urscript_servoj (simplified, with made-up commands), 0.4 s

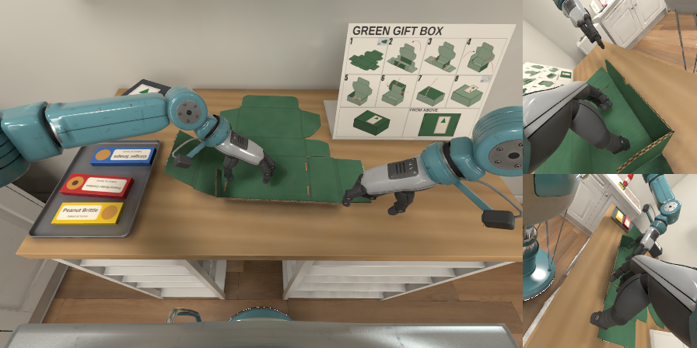R joints 48 72 -50 134 86 -63 -22, 339 -215 105, 2 -8 -100, 26 96 -7, 47, tips 15 4 124, 15 89 124, 6 43 75. L joints 81 31 -92 95 97 -50 -35, 445 33 53, 0 0 -100, 2 100 0, 70, tips 15 -4 125, 21 -89 125, 4 -89 125. Torso joints 344. Base. Head 0 54. Camera 129 0 510, 58 0 -81, 0 -100 0
right: servoj([0.8387, 1.2578, -0.8755, 2.3349, 1.4976, -1.0985, -0.3765])
right: rq_move(129)
right: set_thumb([0.015, 0.004, 0.124])
right: set_index([0.015, 0.089, 0.124])
right: set_middle([0.006, 0.043, 0.075])
left: servoj([1.4195, 0.5470, -1.6060, 1.6560, 1.7000, -0.8665, -0.6134])
left: rq_move(69)
left: set_thumb([0.015, -0.004, 0.125])
left: set_index([0.021, -0.089, 0.125])
left: set_middle([0.004, -0.089, 0.125])
set_torso([0.344])
set_base([0.000, 0.000, 0.0000])
set_head([0.0001, 0.9503])

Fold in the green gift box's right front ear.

right: servoj([0.7977, 1.2459, -0.9117, 2.3615, 1.3450, -1.0716, -0.3271])
right: rq_move(130)
right: set_thumb([0.015, 0.004, 0.123])
right: set_middle([0.006, 0.044, 0.074])
left: servoj([1.3365, 0.5385, -1.6403, 1.6343, 1.6371, -0.7951, -0.6350])
left: rq_move(68)
left: set_thumb([0.015, -0.004, 0.124])
left: set_middle([0.004, -0.090, 0.125])
